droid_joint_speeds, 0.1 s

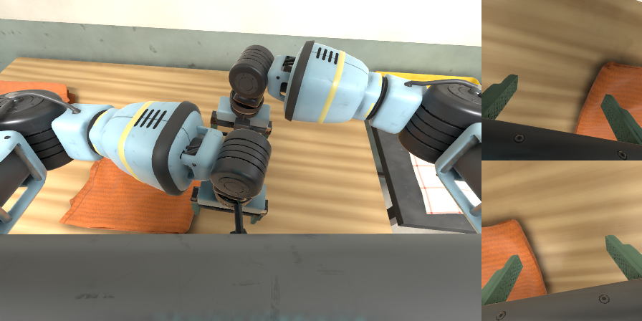R joints 95 13 -86 84 79 -81 -104, 499 8 112, 2 14 -99, -10 -98 -14, 110. L joints 94 14 -93 120 75 -101 100, 307 31 111, 2 16 -99, 11 98 16, 110. Torso joints 466. Base. Head 0 57. Camera 145 -1 570, 54 0 -84, 0 -100 0

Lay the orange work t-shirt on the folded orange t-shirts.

[-0.08, -0.01, 0.04, -0.01, -0.01, 0.14, -0.02, 0.09, 0.14, -0.01, -0.19, -0.04, 0.10, 0.05, 0.01, 0.09, 0.004, 0.000, 0.000, 0.00, 0.00, 0.00]
